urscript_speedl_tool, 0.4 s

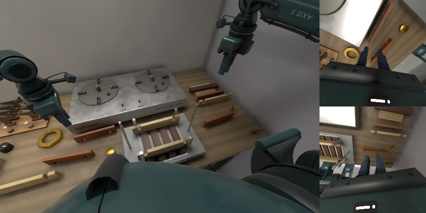R 245 257 420, 0 100 0, 79 0 61, 18. L -334 359 261, 0 100 0, 58 0 -81, 26. Base. Head -18 48. Camera 1317, 0 74 67, 100 0 0

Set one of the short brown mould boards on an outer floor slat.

speedl(in_tool([0.014, 0.101, 0.041, -0.01, 0.00, 0.42]), a=5) # right
rq_move(213) # right
speedl(in_tool([0.035, 0.010, 0.104, 0.01, 0.00, 0.59]), a=5) # left
rq_move(194) # left
set_base([0.000, 0.000, 0.000])
set_head([0.00, 0.00])
